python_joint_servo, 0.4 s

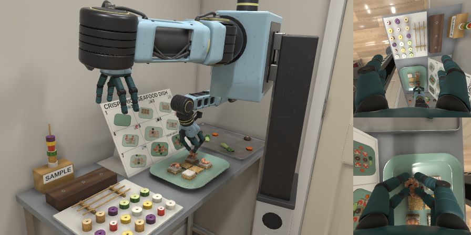R joints 19 33 -70 115 27 -116 -94, 249 -169 79, -11 -41 -90, -96 27 0, 8, tips 19 -12 131, 19 12 131, -19 13 131, -19 -13 131. L joints 93 74 -85 136 -84 95 41, 341 240 346, 0 0 -100, 93 -36 0, 112, tips 19 66 131, 19 -66 131, -19 -66 131, -19 66 131. Torso joints 861. Base. Camera -134 899 560, 38 -87 -30, -91 -41 4
right.servo_j([0.332, 0.571, -1.217, 2.014, 0.469, -2.020, -1.642])
right.gripper.move(0.008)
right.move_thumb(0.019, -0.012, 0.131)
right.move_index(0.019, 0.012, 0.131)
right.move_middle(-0.019, 0.013, 0.131)
right.move_ring(-0.019, -0.013, 0.131)
left.servo_j([1.618, 1.297, -1.475, 2.370, -1.465, 1.662, 0.708])
left.gripper.move(0.112)
left.move_thumb(0.019, 0.066, 0.131)
left.move_index(0.019, -0.066, 0.131)
left.move_middle(-0.019, -0.066, 0.131)
left.move_ring(-0.019, 0.066, 0.131)
torso.move(0.861)
base.move(0.000, 0.000, 0.000)

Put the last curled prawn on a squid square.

right.servo_j([0.553, 0.240, -1.543, 1.790, 0.591, -2.004, -1.488])
right.gripper.move(0.009)
right.move_thumb(0.019, -0.013, 0.132)
right.move_middle(-0.019, 0.009, 0.130)
right.move_ring(-0.019, -0.010, 0.130)
left.servo_j([1.618, 1.299, -1.475, 2.373, -1.465, 1.661, 0.709])
